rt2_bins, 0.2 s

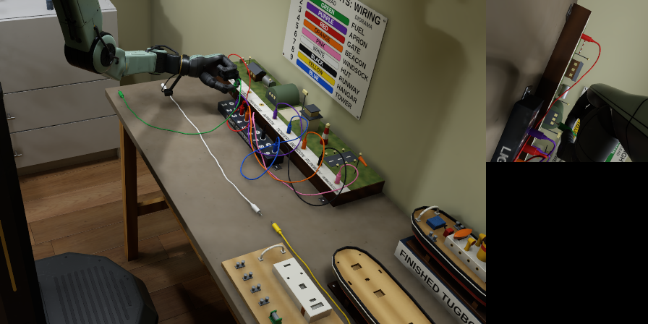R 612 142 95, 53 -82 -22, 85 52 8, 0, tips 22 43 127, 25 66 130, 8 54 76, -13 52 67. Base. Camera -91 -1141 916, 41 69 -60, 89 -44 10

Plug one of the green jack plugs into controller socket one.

0 128 128 116 128 128 128 255 128 128 128 128 128 128 128 128 128 128 128 128 128 128 128
